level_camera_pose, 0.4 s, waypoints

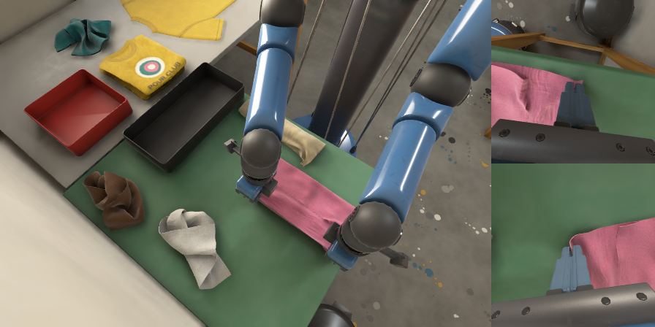R 30 673 266, -1 100 -2, 60 2 80, 3. L 212 673 123, -1 100 -1, -60 -2 -80, 1. Base. Camera 1503, 1 88 47, 100 -1 0
R507668317499600498560502580003 L553668281499600499440498420001 B500500500

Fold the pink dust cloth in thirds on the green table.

R511662322492599490560512579005 L557662284492599490440488421004 B499500500
